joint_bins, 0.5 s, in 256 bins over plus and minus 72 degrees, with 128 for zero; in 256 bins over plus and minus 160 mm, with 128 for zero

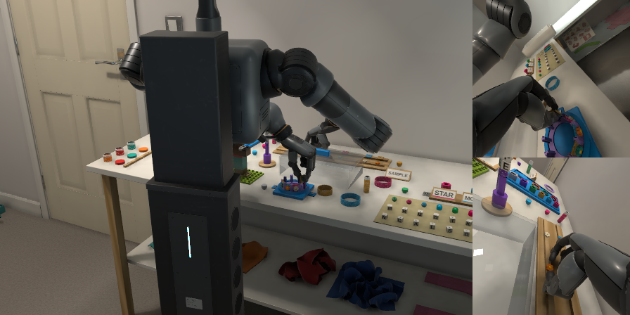R joints 21 45 -31 96 64 -55 -25, 577 -204 16, 0 1 -100, 61 79 1, 10, tips 17 28 108, 26 64 109, 6 44 75, -13 40 66. L joints 52 20 -90 116 35 -47 20, 261 -212 63, 0 -9 -100, 7 99 -9, 0, tips 16 -35 123, 24 -54 125, 6 -45 64, -14 -43 56. Torso joints 651. Base. Camera -1179 -463 725, 88 29 -38, 30 -95 -3

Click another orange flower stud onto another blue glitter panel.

128 128 128 128 128 128 128 26 128 128 128 128 128 128 128 128 128 128 128 128 128 128 128 127 128 129 128 0 128 128 128 128 128 128 128 128 128 128 128 128 128 128 128 128
